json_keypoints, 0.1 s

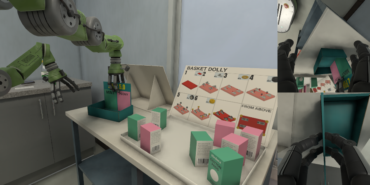R 563 154 130, -2 -2 -100, -95 -30 2, 0, tips 18 -7 147, 18 6 147, -18 7 146, -18 -6 146. L 338 301 114, 33 -17 -93, 82 55 19, 126, tips 19 74 147, 18 -74 146, -18 -74 146, -18 74 147. Base. Camera 51 -587 320, 66 72 -23, 73 -68 -1
{"right": {"points": [564.8, 156.3, 250.4, 572.5, 156.7, 130.2, 553.4, 150.7, 130.7], "thumb": [18.4, -6.6, 146.5], "index": [18.4, 6.4, 147.0], "middle": [-18.4, 6.9, 146.0], "ring": [-18.4, -6.5, 146.1]}, "left": {"points": [297.9, 322.1, 225.7, 397.3, 341.2, 128.2, 278.0, 261.5, 100.5], "thumb": [18.6, 74.2, 146.7], "index": [18.4, -74.3, 146.1], "middle": [-18.4, -74.3, 146.4], "ring": [-18.4, 74.4, 146.9]}, "base": [0.0, 0.0, 0.000]}

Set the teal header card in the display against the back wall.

{"right": {"points": [566.6, 156.9, 248.0, 573.7, 157.2, 127.8, 554.6, 151.2, 128.4], "thumb": [18.4, 6.2, 140.6], "index": [18.4, -11.3, 138.1], "middle": [-18.4, -6.3, 139.9], "ring": [-18.4, 7.5, 140.0]}, "left": {"points": [297.4, 321.6, 226.0, 396.7, 340.7, 128.5, 277.6, 261.1, 100.9], "thumb": [17.9, 74.6, 146.0], "index": [18.4, -74.8, 146.8], "middle": [-18.4, -74.4, 146.4], "ring": [-18.4, 74.5, 146.8]}}
